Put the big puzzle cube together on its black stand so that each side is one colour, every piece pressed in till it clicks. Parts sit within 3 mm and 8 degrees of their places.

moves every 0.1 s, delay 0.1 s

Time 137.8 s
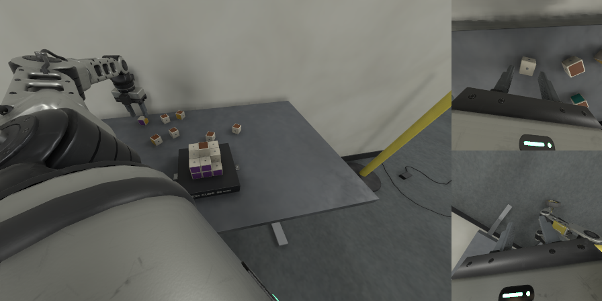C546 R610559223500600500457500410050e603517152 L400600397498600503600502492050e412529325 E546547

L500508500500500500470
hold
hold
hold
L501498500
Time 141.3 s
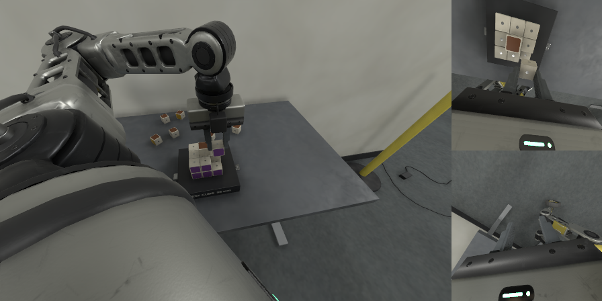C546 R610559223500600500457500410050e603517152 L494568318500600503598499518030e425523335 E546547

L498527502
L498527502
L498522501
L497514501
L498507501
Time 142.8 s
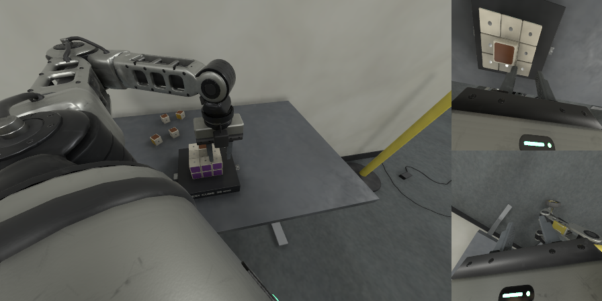C546 R610559223500600500457500410050e603517152 L495581320500600500598500519038e425526335 E546547

L505510502
L500507500
hold
hold
L500497501
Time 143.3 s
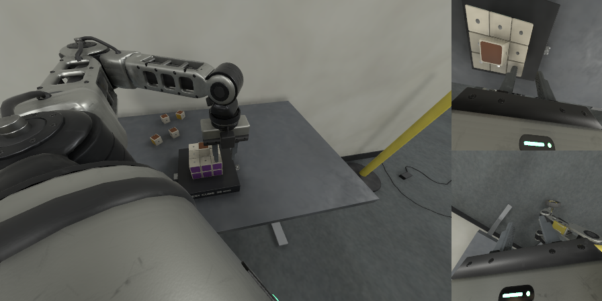C546 R610559223500600500457500410050e603517153 L499583321499600500598501519039e429526337 E546547

L500487502500501499500
L501473505500502499500
L500465512500503499512
L487468526500506500500
L472477539501507500500
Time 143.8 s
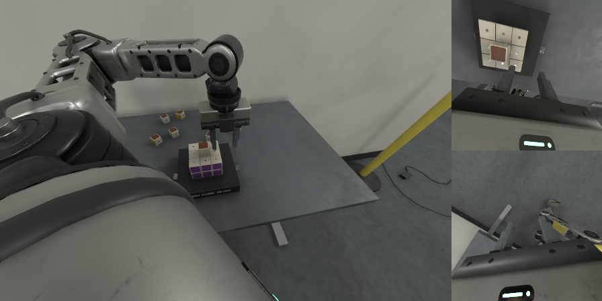C546 R610559223500600500457500410050e603517152 L498571325500600500599500515050e428524336 E546547

L465486546501508500500
L465492548501508500500
L467498550501508501500
L468502551501508501500
L468504551501509501500
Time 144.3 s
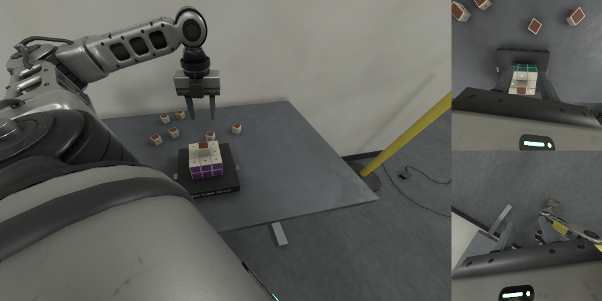C546 R610559223500600500457500410050e603517152 L480566350500600501600500500050e414526327 E546547

L468506551501509501500
L468508552501509501500
L468510552502509501500
L469513551502508500500
L469516551502508501500
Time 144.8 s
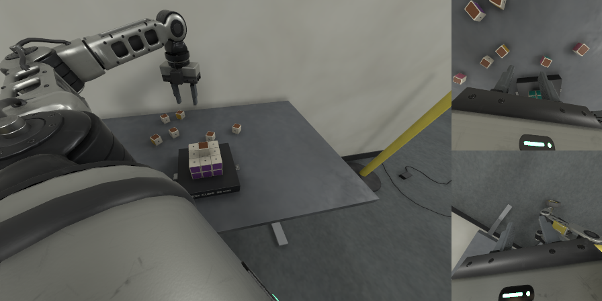C546 R610559223500600500457500410050e603517152 L463570377500600502599500483050e412526326 E546547

L470519550501509501500
L471523548501509501500
Re499500500 L473529546502508501500e523498516
L475534542502507501500
L482535532502506501500
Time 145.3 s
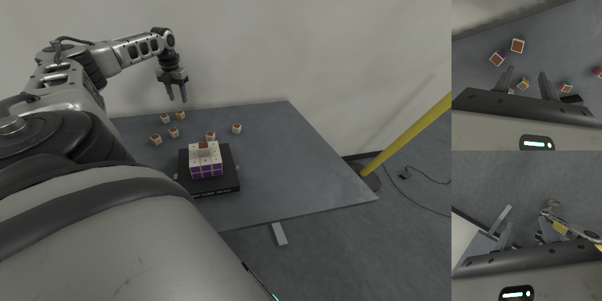C546 R610559223500600500457500410050e603517152 L447582403500600502595500469050e421526332 E546547

L489537519502505501500
L495528509
L499518503
L501508501
hold
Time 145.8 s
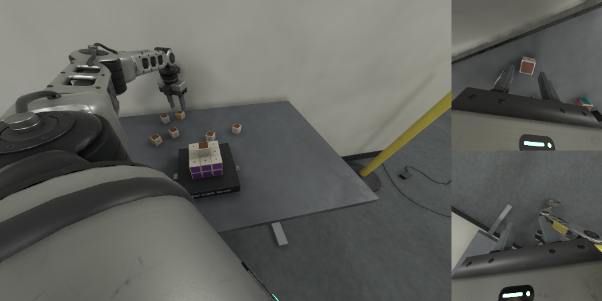C546 R610559223500600500457500410050e603517152 L442596410500600504593501463050e430530337 E546547

hold
hold
L501513500499500500500
L501524500
L500523500
L500514500
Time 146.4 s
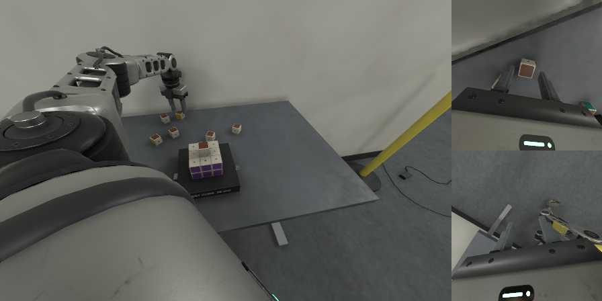C546 R610559223500600500457500410050e603517152 L443601410500600503593501463050e432532338 E546547

L500507500
L500504500500500500470
hold
hold
L501500500
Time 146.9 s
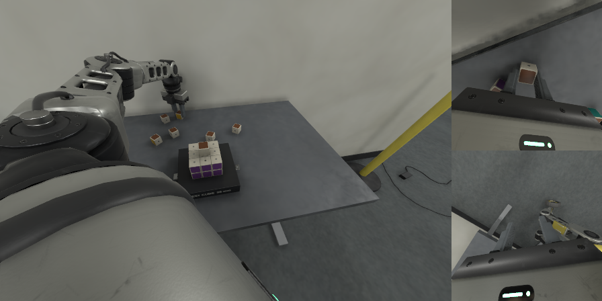C546 R610559223500600500457500410050e603517152 L442606410500600503593501463030e433533339 E546547

L501498500
L501485499500501501500
L502469497500505501500
L507456488500517500500
L512450479499531501500
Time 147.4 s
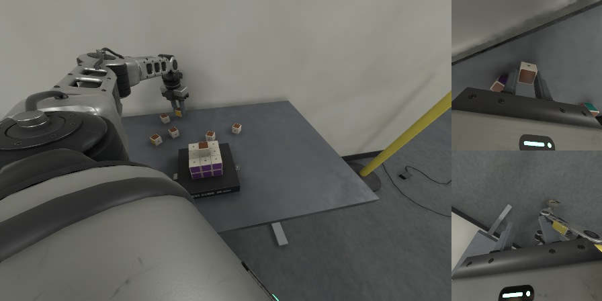C546 R610559223500600500457500410050e603517152 L443601409499600503592502462030e431531338 E546547

L516453472499541502500
L520461468499547502500
L521470466498549502500
L521476465498550502500
L521481465498551501500
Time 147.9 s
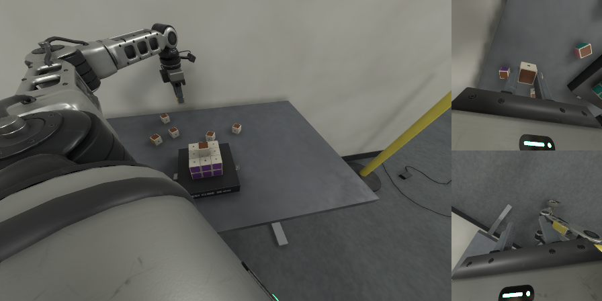C546 R610559223500600500457500410050e603517152 L452576395499600503540504408030e418526330 E546547

L521484465498551501500
L522487465498551502500
L522490465498551502500
L521493465497550501500
L521495466497550501500
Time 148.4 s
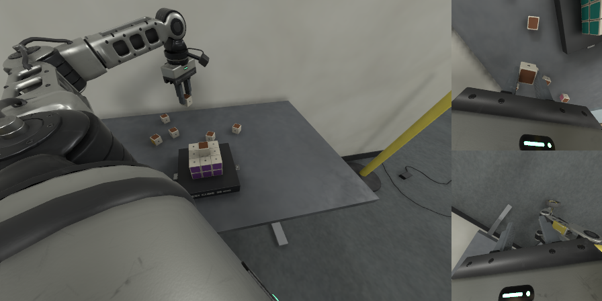C546 R610559223500600500457500410050e603517152 L464568376498600503448501414030e413526326 E546547

L521497466498550501500
L522498465498550501500
L521499465498550500500
L521500466498550500500
L521500466498550501500
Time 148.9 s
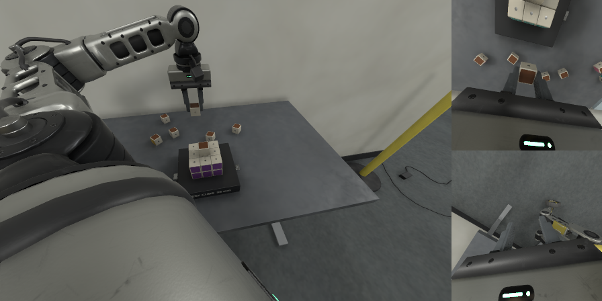C546 R610559223500600500457500410050e603517152 L475566357498600501400498492030e413526326 E546547

L521500466498550501500
L522500466497550500500
Re499500500 L523500467497550500500e514494511
L532500470498548500500e527490517
L538500474498544500500
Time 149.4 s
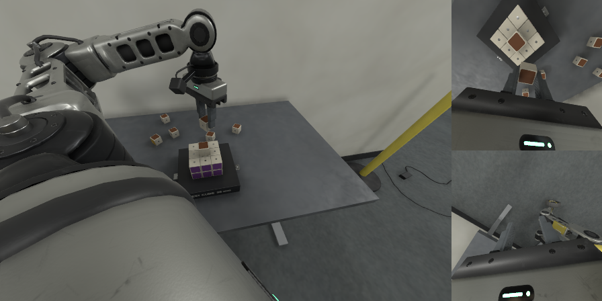C546 R610559223500600500457500410050e603517152 L487566338497600500435498576030e418525330 E546547

L518501478498532500500
L493501484499519499500
L487505491499508499500
L494510497
L499508500500500501500
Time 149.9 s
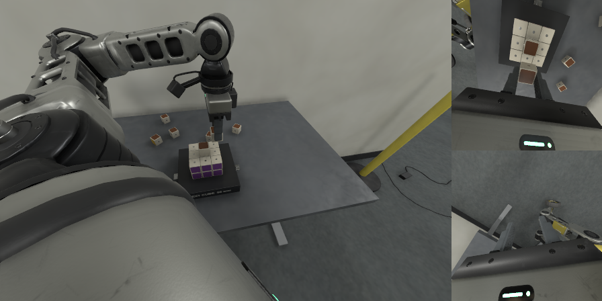C546 R610559223500600500457500410050e604518153 L493567328498600499481500598030e424524334 E546547

hold
L500500500
hold
L500503500
L498514500500500499500
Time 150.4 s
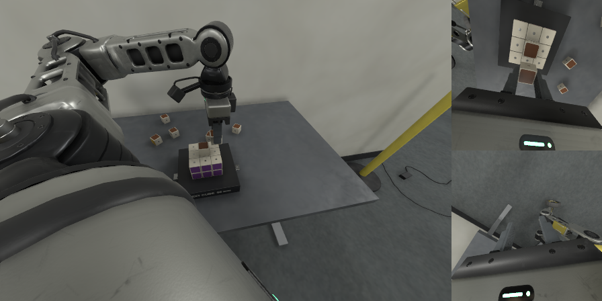C546 R610559223500600500457500410050e603518152 L493569328497600499481500598030e423524334 E546547

L497525500
L496524500
L497517500
L499512500
L499509500
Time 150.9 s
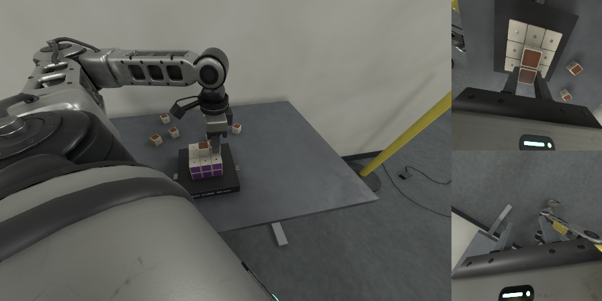C546 R610559223500600500457500410050e603518152 L491579328497600499482500598030e421526332 E546547

hold
hold
hold
L500506501500500500514
hold
hold
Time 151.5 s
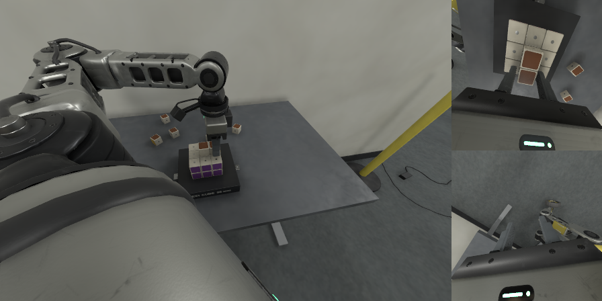C546 R610559223500600500457500410050e603517153 L491581328497600499481501598044e421526332 E546547

hold
L500496500
L500485500
L500473500
L500472500501500498500
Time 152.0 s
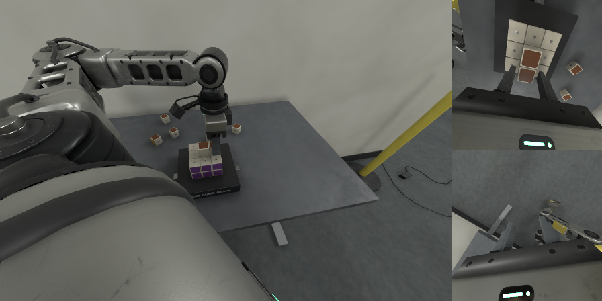C546 R610559223500600500457500410050e603518152 L491577328498600499481500598044e421526332 E546547

L500479500
L500490500500500499500
hold
L500500500
hold
B500500502
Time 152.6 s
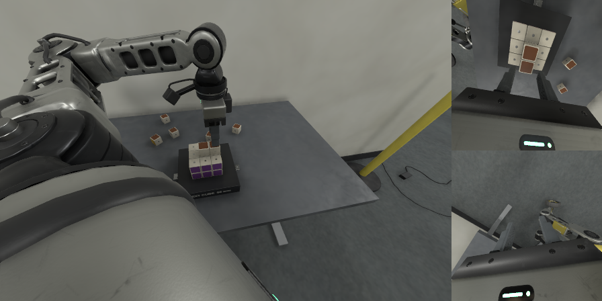C546 R610559223500600500457500410050e603518152 L491570328500600500481500598044e420525332 E546547

B500500511
B500500528
R500500501 B500500545
L499500501 B500500554
R500500501 L499500500 B500500552
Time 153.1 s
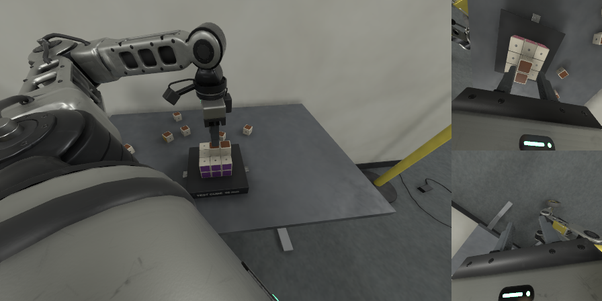C546 R610559223500600500457500410050e602517150 L491570328500600500481500598044e422525333 E546547

B500500542
B500500524
R500500499
L501500500
R500500499
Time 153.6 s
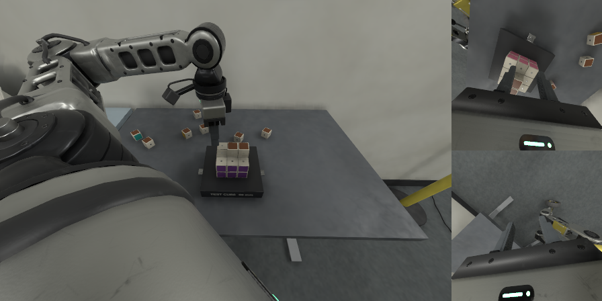C546 R610559223500600500457500410050e604517153 L491570328500600500481500598044e420525331 E546547

hold
hold
L509500508500490500500
L518500517500479500506
L528500526500468500500
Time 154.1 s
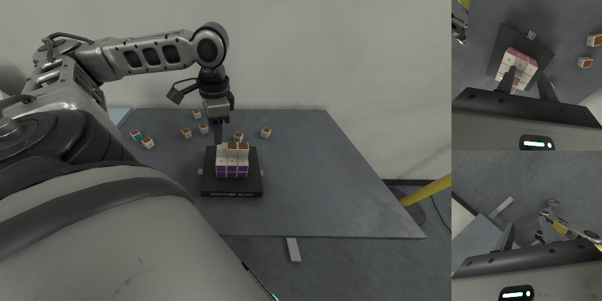C546 R610559223500600500457500410050e603518153 L493570330500600500476500597044e421525333 E546547

L534500531500460500500
L537500533500457500500
L537500534501457500500
L537500535501457500500e538495512
L538501535501456500500e539495510
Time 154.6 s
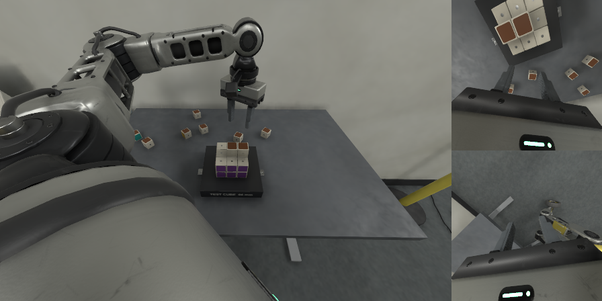C546 R610559223500600500457500410050e603518152 L510570346499600499418500557050e439524341 E546547

L538504535501456499500e538495507
L537509534501457499500
L536514534501457500500
L535520532501457500500
L532529530501458500500
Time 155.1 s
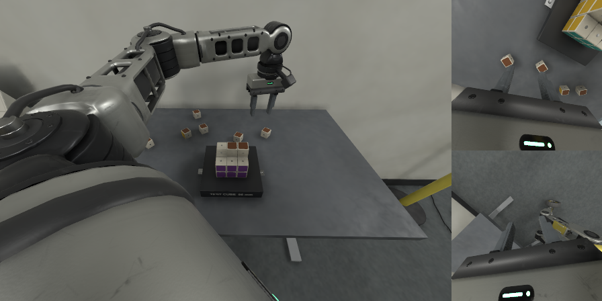C546 R610559223500600500457500410050e603517152 L532574366499600499404499472050e461523345 E546547

L528537526501461500500
L519540518501468499500
L511537511501477499500
L504527505501488500500
L501517502
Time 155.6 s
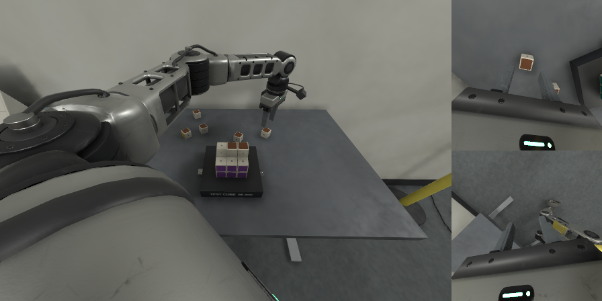C546 R610559223500600500457500410050e603517152 L543593376500600499436499423050e479531343 E546547

L500508500
L500503500500500499500
L500500500e500497501
hold
hold
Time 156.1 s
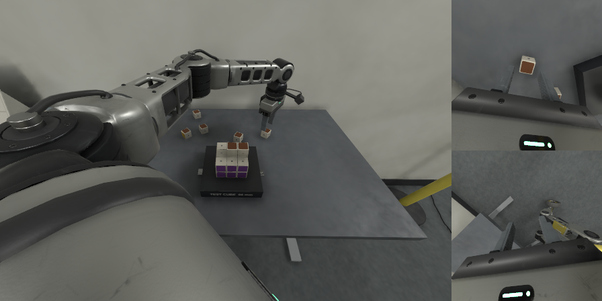C546 R610559223500600500457500410050e603518152 L543597376500600500437500423050e480533343 E546547

L500513500
L500524500500499500500
L500522500
L500514500
L500507500
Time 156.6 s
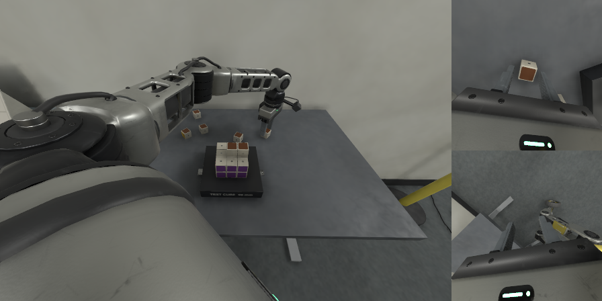C546 R610560223500600500457500410050e603518152 L543604376500600500437500422050e481536342 E546547

L500504500500500500470
L500502500
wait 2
L500498500
L499487500500499500500
L498473498500498500500
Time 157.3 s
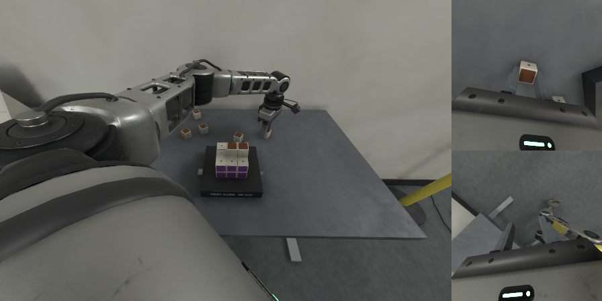C546 R610560223500600500457500410050e603518152 L543606376500600500437500422030e481538342 E546547

L493459493500495500500e485478506
L487451486500492500500
L479452479500490500500
L474457474499488500500
L469463469499487501500
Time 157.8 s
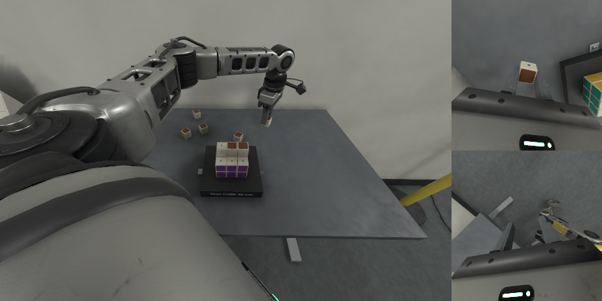C546 R610559223500600500457500410050e603517153 L538584371501600501446501416030e470527345 E546547

L466469465499487501500
L463475463499487500500
L462480461499486500500e460494494
L461486460499486501500e459493491
L460491458499486501500
